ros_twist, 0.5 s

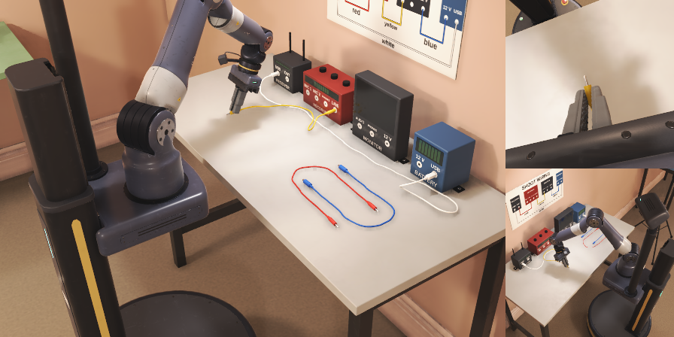R 424 243 873, -42 0 -91, 1 100 -1, 8. Base. Camera -346 -1253 1797, 40 72 -56, 86 -51 -5

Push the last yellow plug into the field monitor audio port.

twist: {linear: {x: 0.076, y: -0.090, z: 0.014}, angular: {x: 0.01, y: -0.01, z: -1.18}}
gripper: {position: 0.000}
cmd_vel: {linear: {x: 0.000, y: 0.000}, angular: {z: 0.000}}
